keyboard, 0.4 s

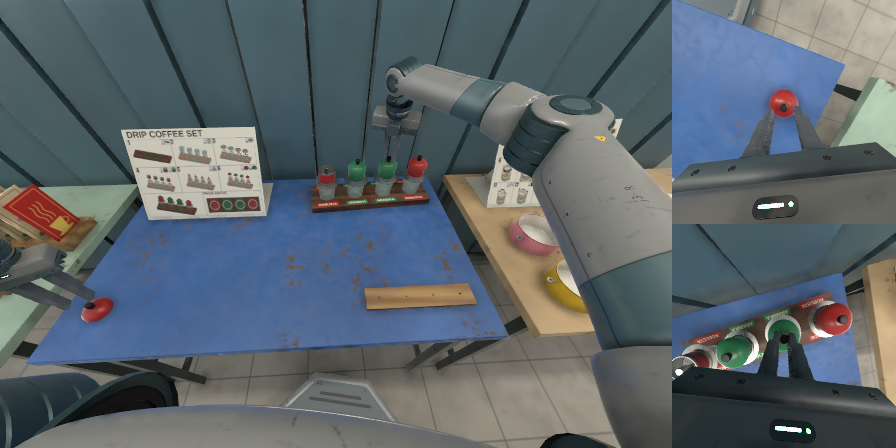R 184 427 676, 7 98 21, 94 0 -34, 14. L -634 535 222, 0 100 0, -87 0 -50, 36. Base. Head 7 49. Camera 606, 0 75 66, 100 0 0

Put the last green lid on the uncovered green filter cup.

R> r7 s1 x14
